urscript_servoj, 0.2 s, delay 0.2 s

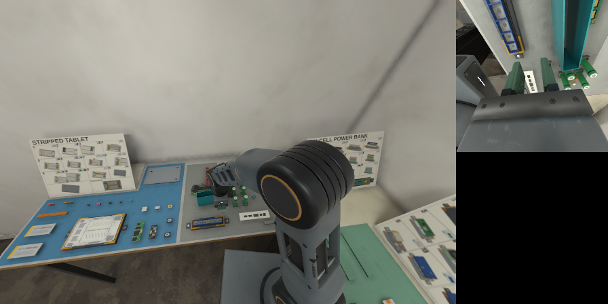R joints -39 17 124 0 39 118, 344 228 922, -1 0 -100, 98 19 -1, 31. Torso joints 498. Base. Camera 22 173 1530, 72 6 -69, 8 -100 0
servoj([-0.6746, 0.2982, 2.1686, 0.0033, 0.6807, 2.0538])
rq_move(170)
set_torso([0.498])
set_base([0.000, 0.000, 0.0000])

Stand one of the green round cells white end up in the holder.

servoj([-0.5056, 0.3284, 2.1450, -0.0040, 0.6660, 1.8817])
set_base([0.000, 0.000, -0.0002])
